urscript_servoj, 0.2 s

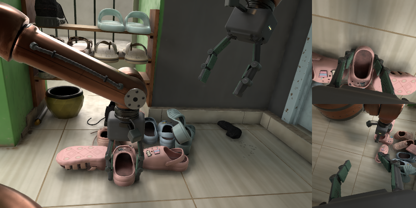R joints 63 26 -34 78 63 -106 62, 662 -115 317, -40 16 -90, 29 96 4, 95. L joints 36 1 -33 57 5 -64 81, 535 74 26, 0 0 -100, -65 76 0, 63. Torso joints 24. Camera 117 -284 462, 78 51 -37, 57 -82 9
servoj([1.1039, 0.4601, -0.5951, 1.3630, 1.1028, -1.8509, 1.0849]) # right
rq_move(79) # right
servoj([0.6239, 0.0257, -0.5695, 1.0028, 0.0828, -1.1228, 1.4081]) # left
rq_move(138) # left
set_torso([0.024])

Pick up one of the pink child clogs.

servoj([1.1172, 0.4595, -0.5983, 1.3321, 1.1234, -1.8502, 1.0811]) # right
servoj([0.6039, 0.0331, -0.5644, 1.0693, 0.0749, -1.1693, 1.4050]) # left
rq_move(167) # left
